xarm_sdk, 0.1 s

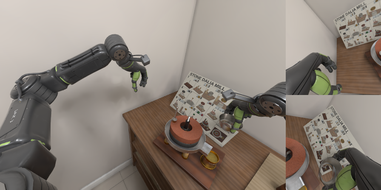R 551 -123 258, 0 0 -100, 99 12 0, 74, tips 15 3 125, 24 93 126, 6 91 125, -10 43 56, -22 42 51. L 516 280 327, -1 0 -100, -100 10 1, 40, tips 15 -19 125, 24 -74 125, 6 -74 125, -10 -40 66, -22 -39 59. Base. Head 28 36. Camera 102 42 621, 72 38 -58, 47 -89 0
right.set_servo_cartesian([551.2, -123.2, 257.9, 179.8, 0.2, 96.8])
right.set_gripper_position(655)
right.move_thumb(15.5, 2.9, 125.0)
right.move_index(23.9, 92.8, 126.3)
right.move_middle(5.8, 91.0, 125.4)
right.move_ring(-10.0, 43.0, 55.9)
right.move_little(-21.8, 41.6, 50.9)
left.set_servo_cartesian([516.5, 279.6, 327.3, 179.6, 0.2, -95.6])
left.set_gripper_position(352)
left.move_thumb(15.2, -19.2, 124.6)
left.move_index(23.7, -74.3, 125.2)
left.move_middle(6.3, -73.7, 124.7)
left.move_ring(-9.9, -40.2, 66.0)
left.move_little(-21.6, -39.2, 59.3)
base.move(0.0, 0.0, 0.0)
head.move(27.7, 35.6)

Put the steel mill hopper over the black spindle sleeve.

right.set_servo_cartesian([547.0, -73.1, 281.8, 179.9, 0.1, 96.8])
right.set_gripper_position(522)
right.move_thumb(15.5, 26.9, 124.0)
right.move_index(22.8, 83.8, 127.1)
right.move_middle(5.9, 76.2, 123.4)
right.move_ring(-10.1, 43.3, 55.8)
right.move_little(-21.4, 41.6, 50.9)
left.set_servo_cartesian([516.4, 280.1, 327.0, 179.5, 0.2, -95.6])
left.move_thumb(15.0, -19.1, 124.3)
left.move_index(23.7, -74.1, 125.1)
left.move_middle(6.3, -73.9, 124.8)
left.move_ring(-9.9, -40.1, 66.0)
left.move_little(-21.2, -39.0, 59.3)
base.move(0.1, -0.1, 0.0)
